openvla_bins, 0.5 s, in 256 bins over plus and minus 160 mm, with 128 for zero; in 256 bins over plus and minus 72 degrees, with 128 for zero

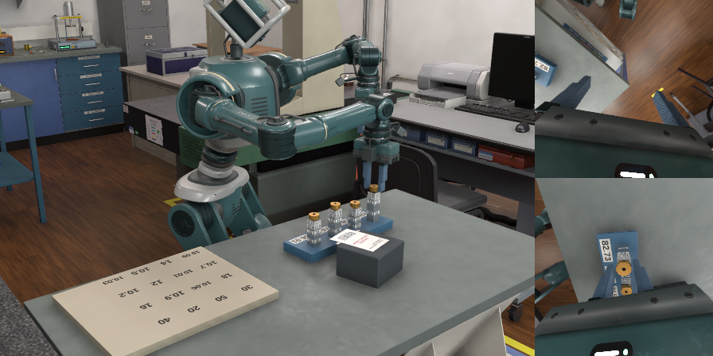R 281 19 1654, 1 94 33, 77 20 -60, 32. L 303 -162 1927, 1 95 32, 41 -30 86, 110. Base. Camera 678, -1 -95 -32

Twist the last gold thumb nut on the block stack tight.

128 128 128 127 34 95 74 128 128 128 128 128 128 255 128 128 128
